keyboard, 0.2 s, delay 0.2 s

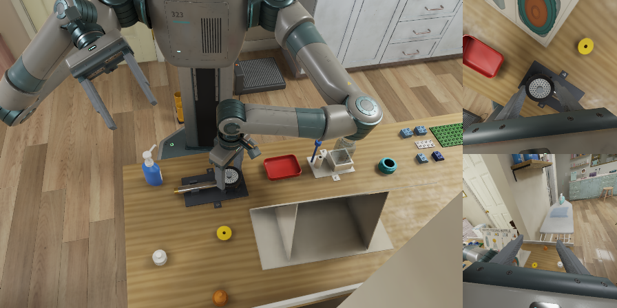R -196 527 504, 52 38 -77, -85 34 -41, 88. L 14 878 579, 0 100 0, -60 0 -80, 73. Camera 933, 2 80 60, 100 -2 0

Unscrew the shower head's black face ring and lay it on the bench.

R> a15 f40 s5 i4 e5 j4 x59 L> z11
